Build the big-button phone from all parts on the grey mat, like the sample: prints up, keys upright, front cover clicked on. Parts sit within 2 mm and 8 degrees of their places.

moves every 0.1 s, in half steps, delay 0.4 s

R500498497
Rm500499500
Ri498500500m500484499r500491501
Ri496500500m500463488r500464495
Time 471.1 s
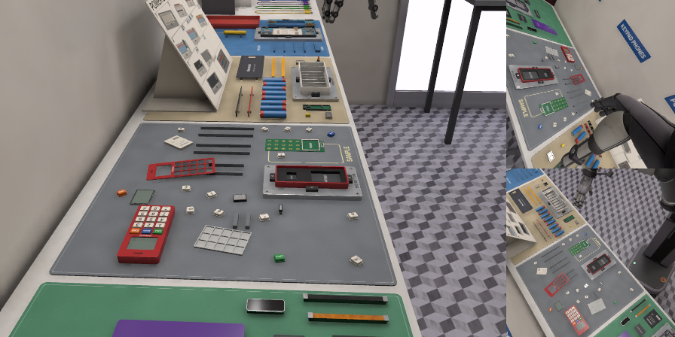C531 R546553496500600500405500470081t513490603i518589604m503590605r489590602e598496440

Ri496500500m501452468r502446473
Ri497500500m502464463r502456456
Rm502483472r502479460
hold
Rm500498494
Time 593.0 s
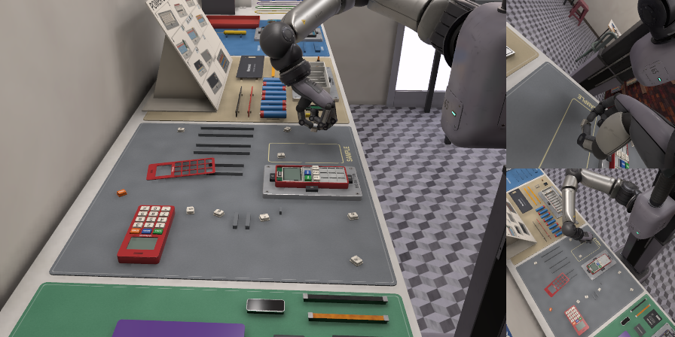C531 R528605466490599496596509472002t515529591i516548592m505537556r492535550e552543528

R503512433497488505500
R504516456
R501514479
R501508492
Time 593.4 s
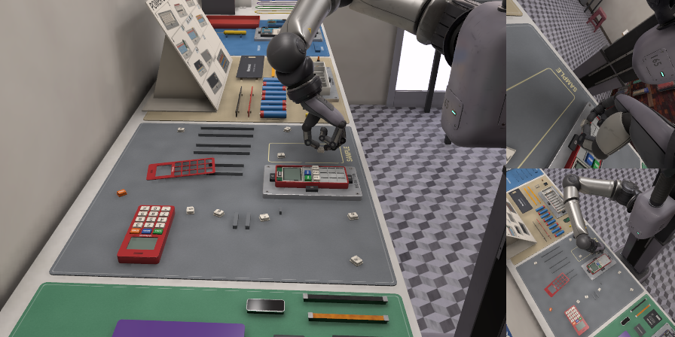C531 R529606446485598490598514488002t515529591i516548592m505537556r492535550e540541515

hold
hold
hold
hold
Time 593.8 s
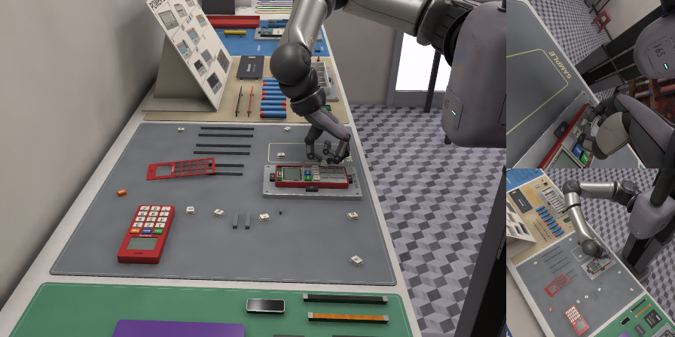C531 R529608441484598489598515491002t515529591i516548592m505537556r492535550e537541511

hold
R502506499500498500500
R500512500
R500514500
R502510499501498502500
R503504500
R506500501
R504498502500500500500
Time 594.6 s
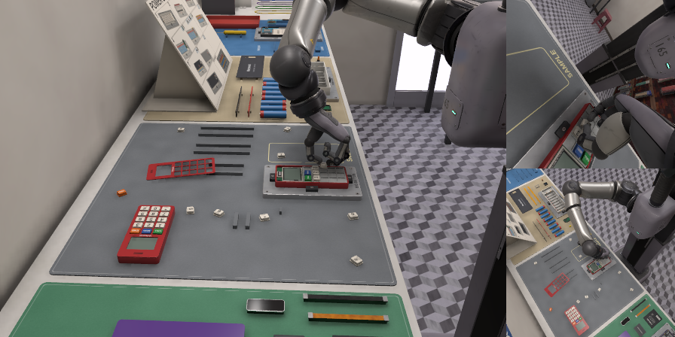C531 R529610441484598489599515492002t515529591i516548592m505537556r492535550e537542510

R504498502
hold
hold
hold
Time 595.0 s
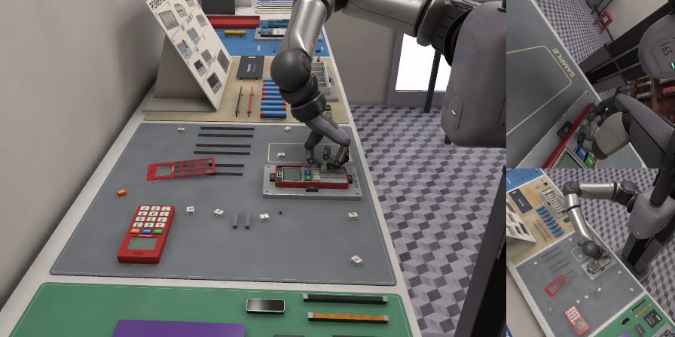C531 R529611441484598489598516492002t515529591i516548592m505537556r492535550e537542511

Rt501502499i500498499
Rt501500500i500499500
Rt500498500i500502500
Rt500497500i500503500
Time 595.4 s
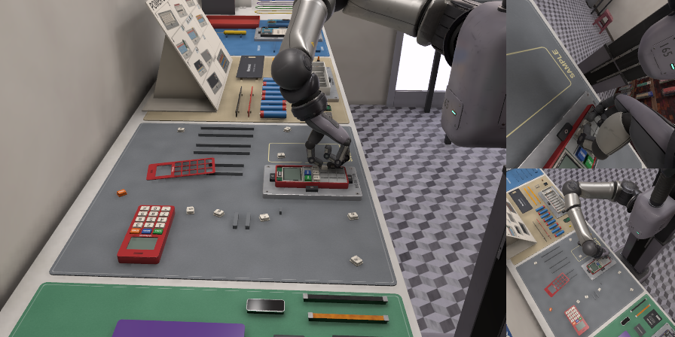C531 R529610441484598489598515492002t514529591i516548592m505537556r492535550e537542511

Ri500505500m500500501r500500501
Ri499503500m500499503r500499503
Rm500499504r500499504
Rm500500504
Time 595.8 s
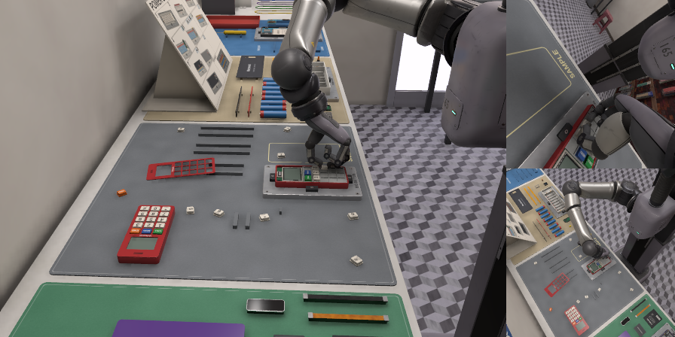C531 R529610442484598489599515492003t515528591i516549592m505537556r492535550e537542511

R502498499m500500503r500500502
hold
R502490493m500500502r500500501
R505474483502498499500
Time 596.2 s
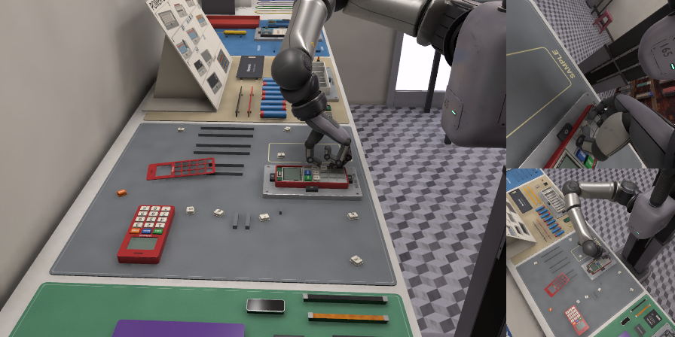C531 R529610442484598489599515492006t515526591i515553592m505536559r492534553e537542511

R512468457503492495500
R520472420507482489500
R528484388512472486500
R533494371515468483500
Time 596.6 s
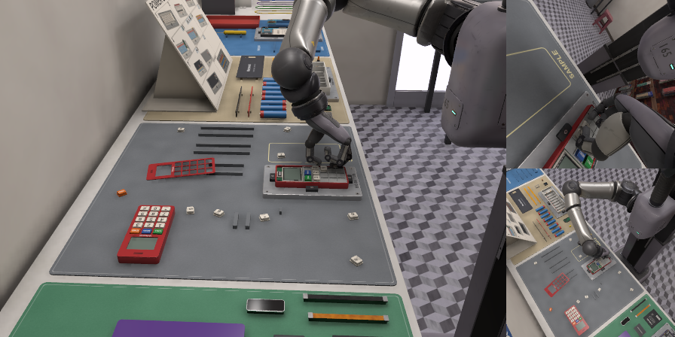C531 R530609441484598489599515492007t515525591i515553592m505536562r492534555e537541510

R534502376516468485500
R529510392513472487500
R523520420511480491500
R514530453506488495500
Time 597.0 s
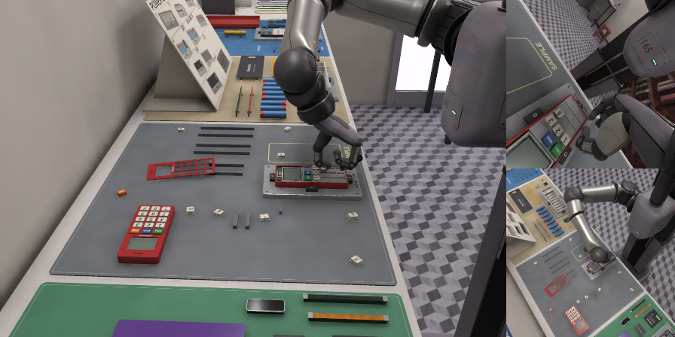C531 R534606425493599493599508507007t515525591i515553592m505536563r492534555e529540492

R507530479
R502520493
hold
hold
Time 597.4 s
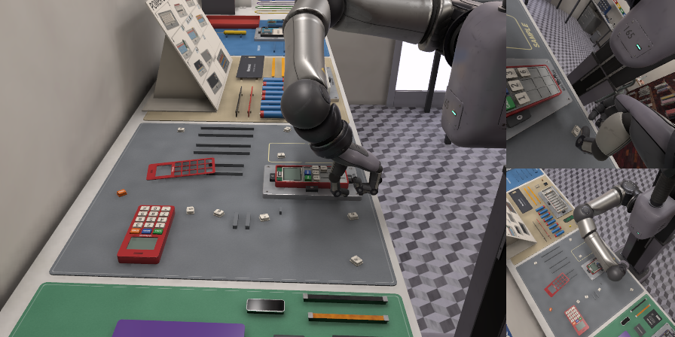C531 R538608411499600500598501520007t515525591i515553592m505536563r492534555e526543475

hold
hold
hold
hold
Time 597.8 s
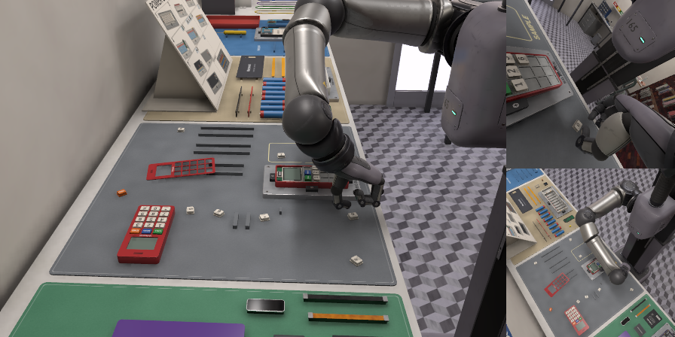C531 R538611409500600500598500521007t515525591i515553592m505536563r492534555e526546470

hold
R500510503
R499522506500498500500
R499528506
R500524503
R502514499
hold
R503502500
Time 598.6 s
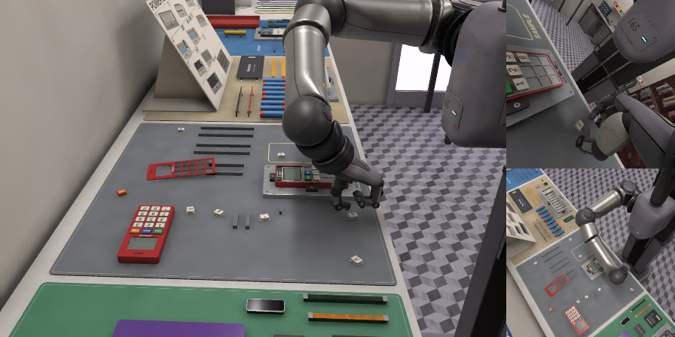C531 R538613410500600500598500521007t515525591i515553592m505536563r492534555e526547471

hold
hold
hold
hold
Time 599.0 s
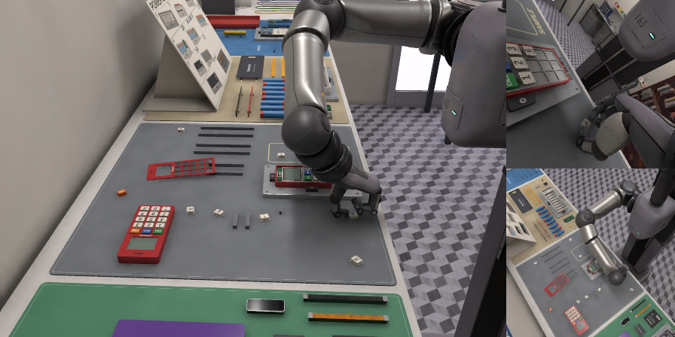C531 R538616410500600500598500522007t515525591i515553592m505536563r492534555e526548470

Rt500505500i501495500
hold
Ri501495500
Rt500499499i500499499
Rt500502498i500497498m500500498r500500499
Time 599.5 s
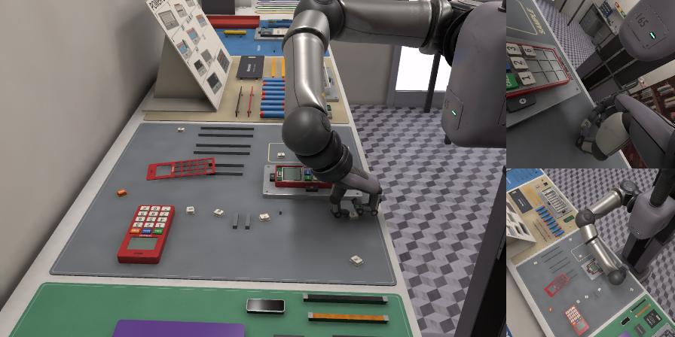C531 R538616410500600500598500522007t515525591i515553592m505536563r492534555e526548470

Rm500500497r500500498
R502490499500498500500i500497499
R500472500500494500500m500500497r500500498
R501454507496478501500m500500497r500500498
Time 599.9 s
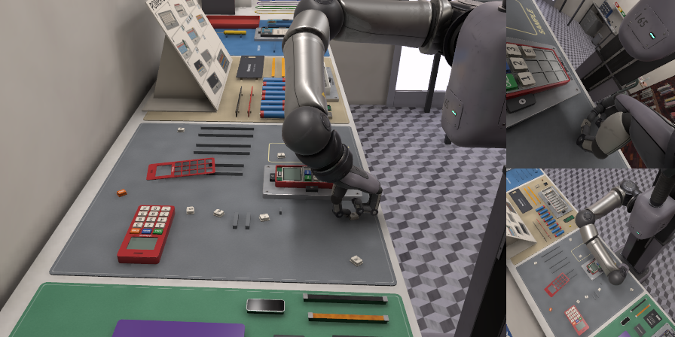C531 R538616410500600500598500522003t514527591i515550592m505536563r492534555e526548470

R501446520492456503500r500500498
R500452538491432505500e504474515
R500466554488416504500
R499480562487408503500m500500499r500501499
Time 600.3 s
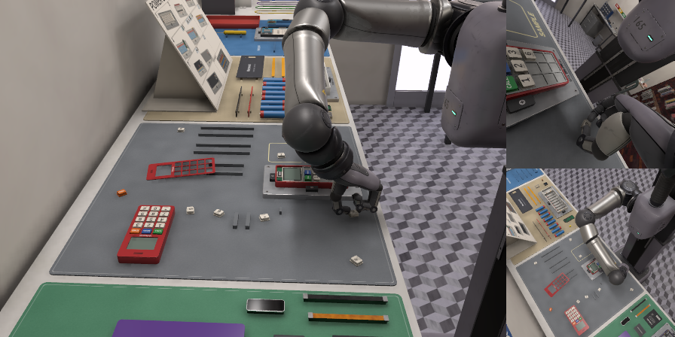C531 R538612411500600499597500526003t514527591i515550592m505537558r492534552e526546471

R497490567486406501500
R496496565487408500500
R497500564487412500500
R497502561489420499500
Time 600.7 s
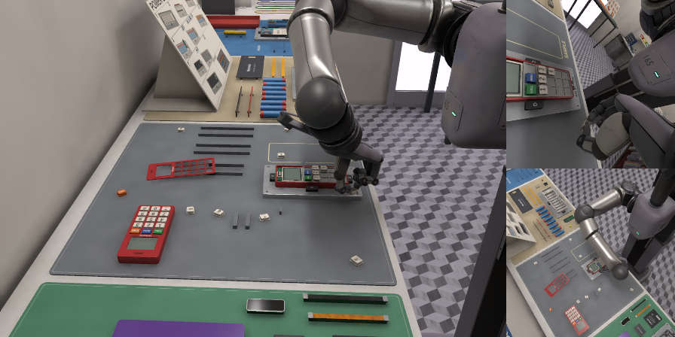C531 R538606417499600493580505559003t514527591i515550592m505537557r492534551e527543473

R498504555490432497500e513470546
R498508545495450497500
R499514534498468497500
R501516520499482498500
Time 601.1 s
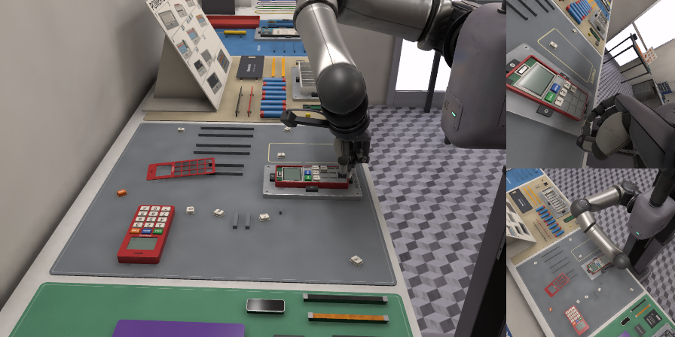C531 R537606429505599485533513593003t514527591i515550592m506537556r492535550e528540483

hold
R500506503
hold
hold
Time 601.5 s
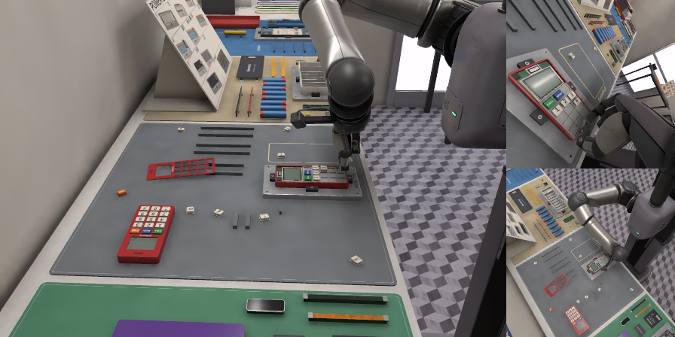C531 R537608436511598484510515598003t514527591i515550592m506537556r492535550e529537488

hold
hold
hold
R502504499502500499500
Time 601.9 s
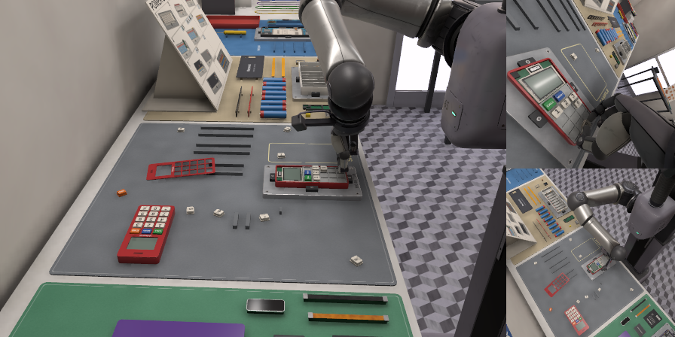C531 R537609437511598484509515598003t514527591i515550592m506537556r492535550e529537489

R499510498
R499512498
R499510498
R500506500
R498502501
R498500504
R497498502
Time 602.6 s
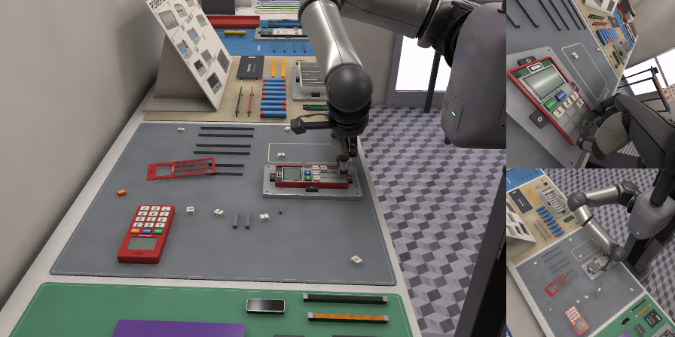C531 R537610437511598484509515598003t514527591i515550592m506537556r492535550e529538488

hold
R500498500
hold
hold
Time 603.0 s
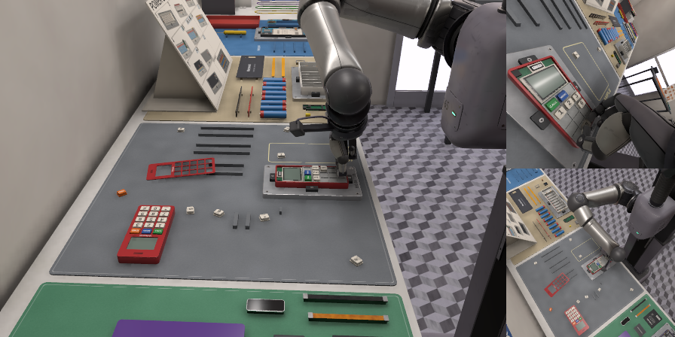C531 R537611437511598484509515598003t514527591i515550592m506537556r492535550e529538488

hold
hold
Rt500501500i500499500
Rt500499500i500501500
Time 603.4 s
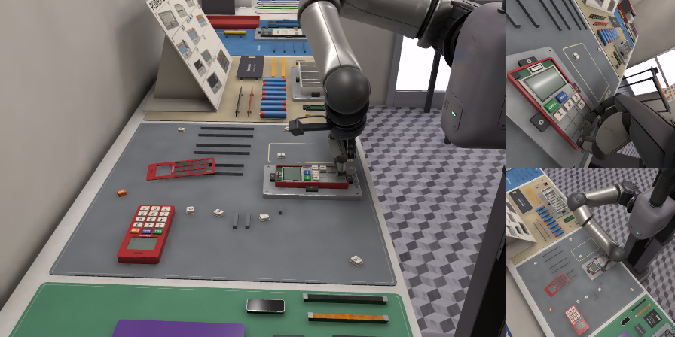C531 R536611437511598484509515598003t514527591i515549592m506537556r492535550e529538489

Rt500498500i500502500
Rt500497500i500503500
Rt500499500i499503500m500500502r500499502
Rm500500504r500499503
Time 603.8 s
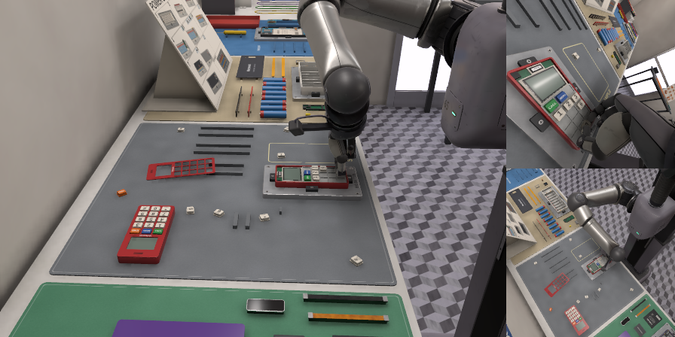C531 R536611437511598484509515598004t514527591i515549592m506537556r492535550e529538489

Rm500500505r500499504
R500496500t500501500
R495484504r500500502
R489470512502498499500m500500501
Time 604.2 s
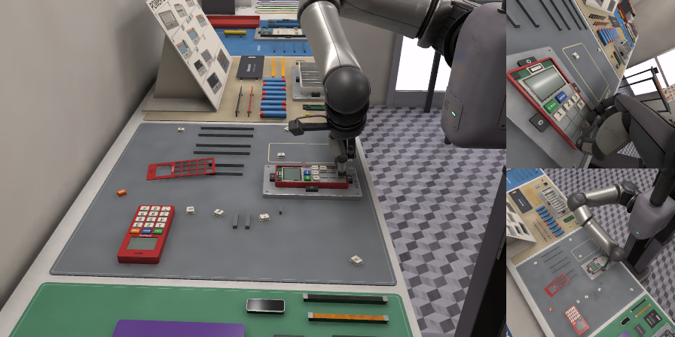C531 R536611437511598484509515598007t514525591i515553592m506536558r492534552e529538489

R469468532504494502500
R450476553509490505500e519468533
R429488575513484510500e524460537
R421494586516478513500
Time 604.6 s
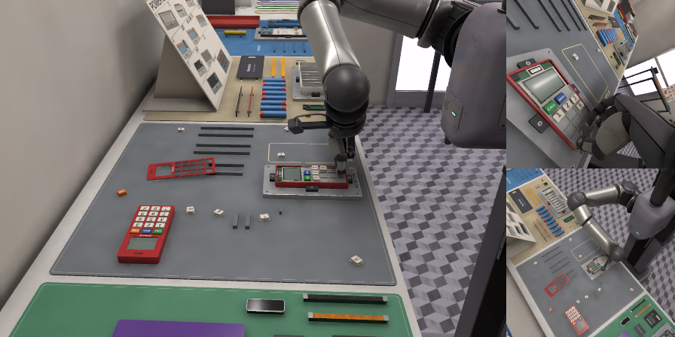C531 R535608438512598484509515599006t514526591i515553592m506536561r492534555e530537490

R421498586515476516500
R427502581514478514500
R438510567512482511500
R452518551509488508500
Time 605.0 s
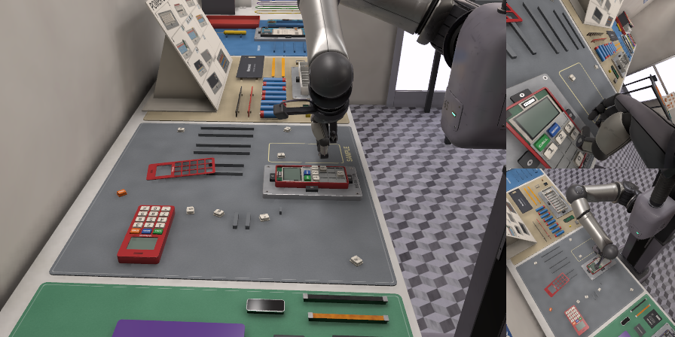C531 R527606447509599490502510599006t514526591i515553592m506536562r492534555e532533494

R471526531505492506500
R486528514504496505500
R495520504
hold
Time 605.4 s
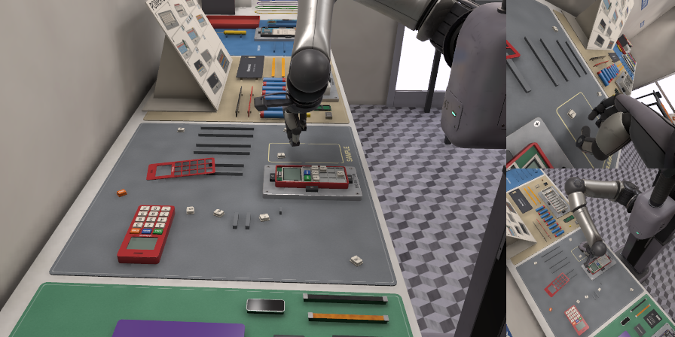C531 R513607462502600499488502599006t514526591i515553592m506536562r492534555e536531502

R502502499
R502500499
hold
hold
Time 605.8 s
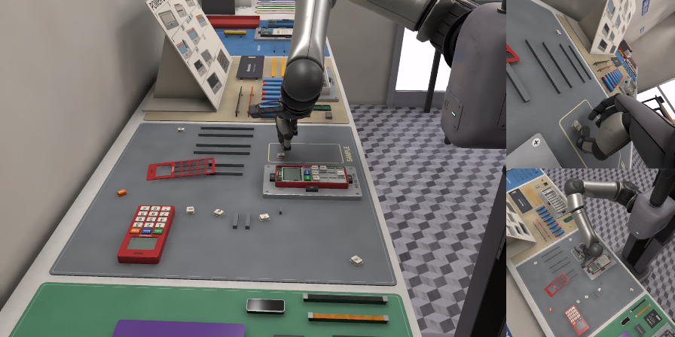C531 R511611464500600500487500599006t514526591i515553592m506536562r492534555e536532502

hold
R499512498
R498524497498498501500
R498530497
R498524497
R499514498
R500506497
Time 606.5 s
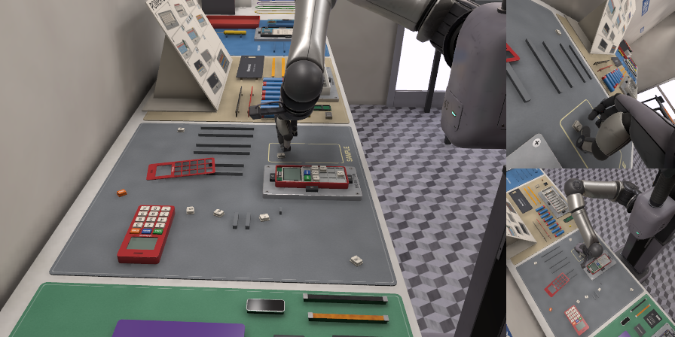C531 R511612464500600500487500599006t514526591i515553592m506536562r492534555e535533502

hold
hold
Rt501503500i501495500
Rt501504500i501494500
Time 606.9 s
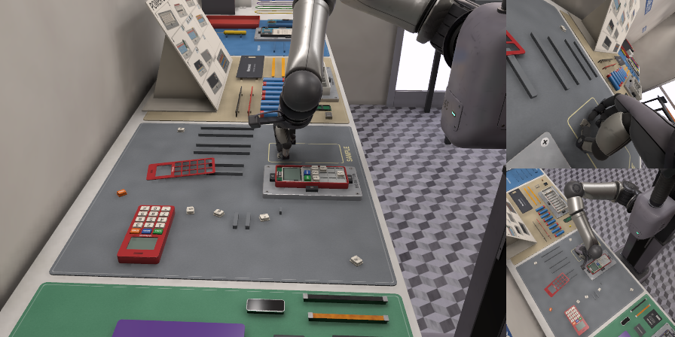C531 R510616464500600499486501599006t514526591i515553592m506536562r492534555e534535501

Rt500504500
Rt500503500i501494500
Rt500500499i500498498
Rt500501498i500497497m500500498r500500498
R502498499m500500497
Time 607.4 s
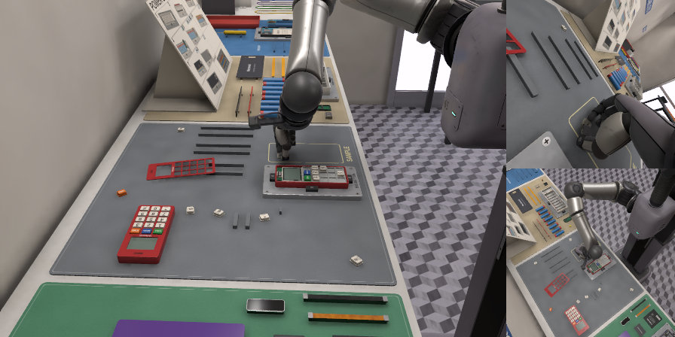C531 R510616464500600499486501599002t515528591i515549592m506536562r492534555e534535501

R502482499500504500500t501504498i501496499r500500497
R502462496499510498500m500500497
R509448485498532497500
R517444473496554495500t500504499r500501498e502476483
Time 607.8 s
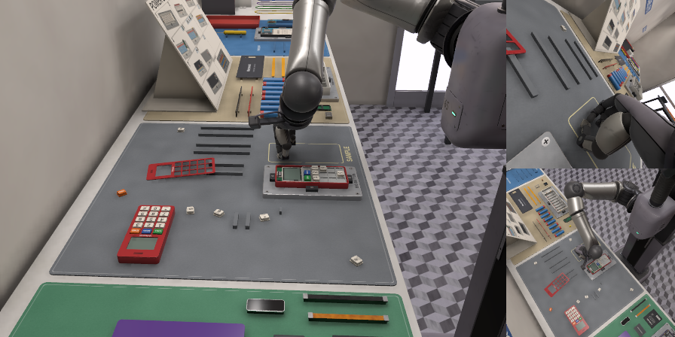C531 R510616464500600499486501599002t515528591i515548592m506536562r492534555e534535501

R529456459493574495500e495478468
R536472449493586495500
R539486443492592496500
R539496443490596497500
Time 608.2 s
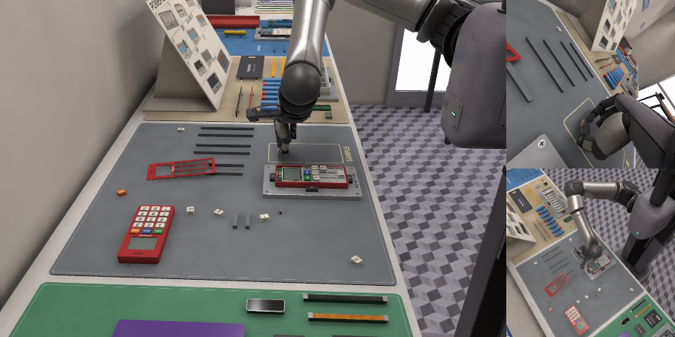C531 R511610463500600498496502600002t515528590i516547592m506536558r492534552e535532501

R540498445489596499500
R539500446489596499500
R540500445488596502500e503516523
R542498444490594503500e506514526
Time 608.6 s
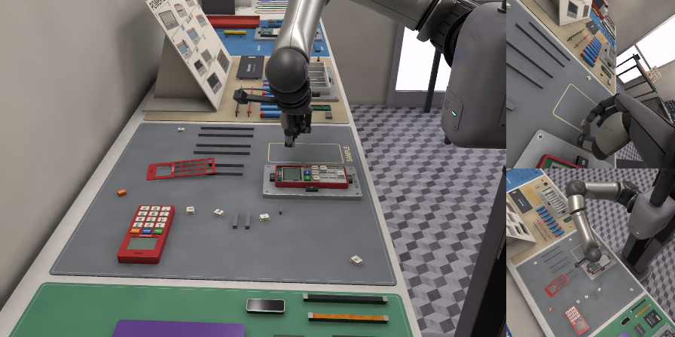C531 R516606456501600494538505592002t515528591i516547593m506536557r492535550e534530497

R542498444491590505500
R540500445492582503500
R537502447492570503500
R534506453494558502500
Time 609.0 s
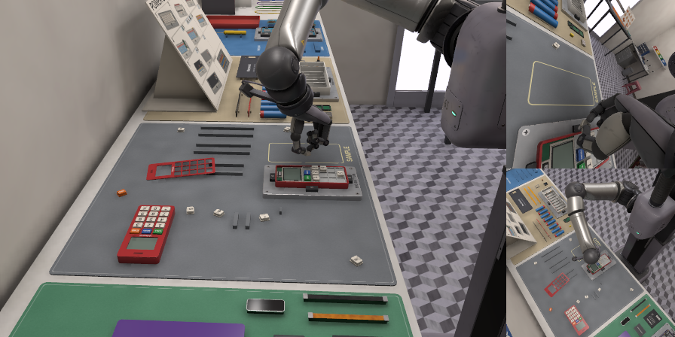C531 R523606445495599488586511550001t515528591i516547593m506536557r492535550e534533499

R527512463497540502500
R518516475498524501500
R509514485
hold
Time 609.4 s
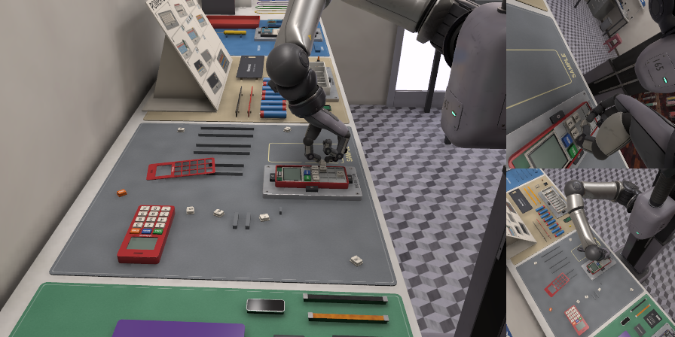C531 R530606436486598487599514505001t515528591i516547593m506536557r492535550e535533501

hold
R502500499
hold
hold
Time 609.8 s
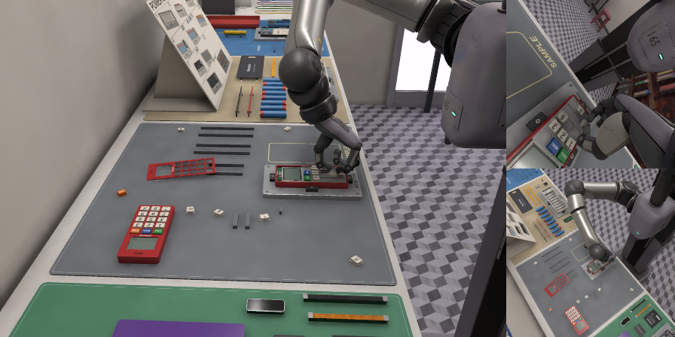C531 R532608432484598489598515491001t515528591i516547593m506536557r492535550e534533501

hold
R502504499
R502510499499498498500
R502512499
R502510499
hold
R503500500
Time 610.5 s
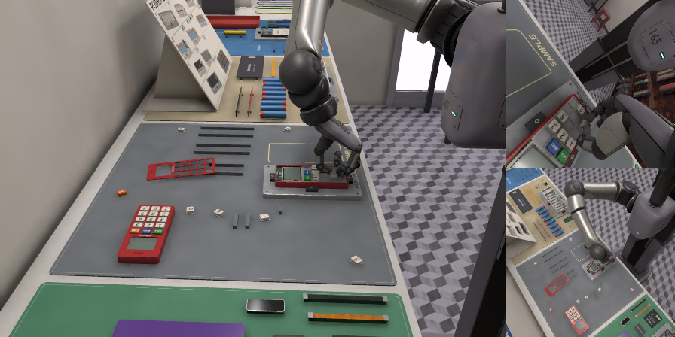C531 R533609432484598488598515491001t515528591i516547593m506536557r492535550e534534501

R504498502
R505498503
hold
hold
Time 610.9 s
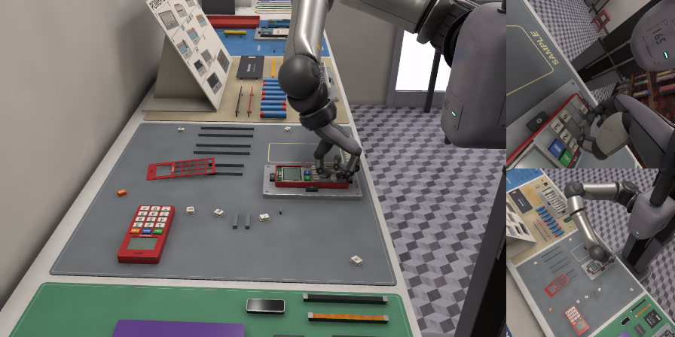C531 R533611432485598488599514492002t515528591i516547592m506536557r492535550e534534501

hold
Rt501503499i500498499m500500499
Rt500501500i500499500m500500499
Rt500499500i500501500m500500501
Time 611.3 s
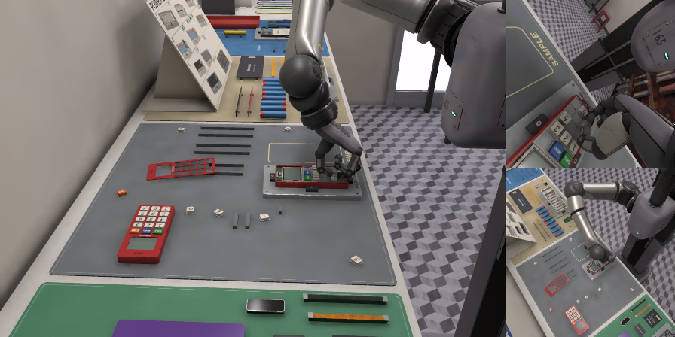C531 R533610432485598488599514492002t514528591i516547592m506536557r492535550e534534501

Rt500498500i500502500m500500501
Rt500496500i500504500
Rt500498500i499506500m500500502r500500502
Ri499504499m500500503r500499503
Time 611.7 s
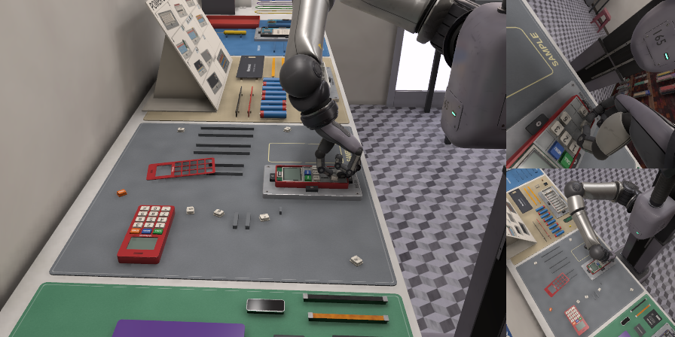C531 R533610432485598488599514492002t514528591i516547593m506536557r492535550e534534501

Rm500500504r500499504
Rt500501499
Rr500500502
R500496497
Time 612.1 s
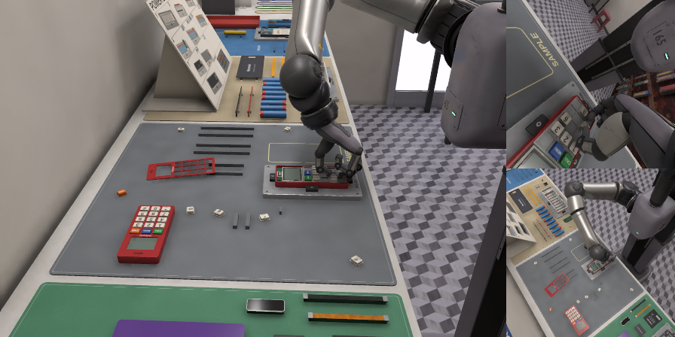C531 R533610432485598488599514492006t514525591i516551593m506536558r492535551e534534501

R493484495500502500500
R481470492502506499500
R453470486502520499500
R426478477503536495500
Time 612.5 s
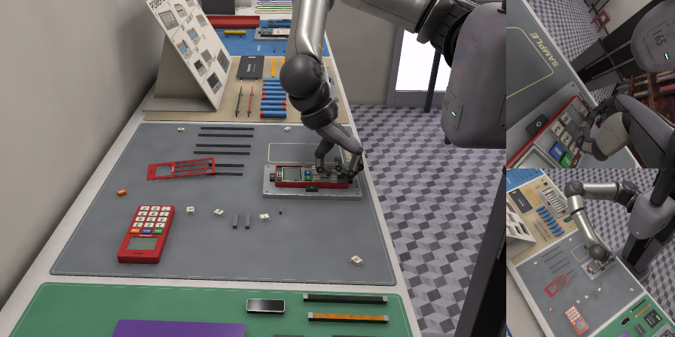C531 R533610432485598488599514492006t514526590i515553592m506536562r492534555e534534501

R399490470502552493500
R387496465504564492500
R382498464504572492500
R382498464503576490500
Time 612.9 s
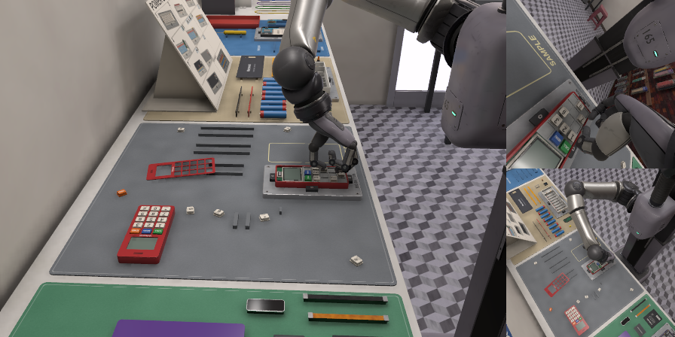C531 R527606431485598490598513482006t514526590i515553592m506536562r492534555e534533500

R384498464501578489500e480540465
R386500466500580490500e480544465
R384500467500580490500e480554462
R384500467498578491500
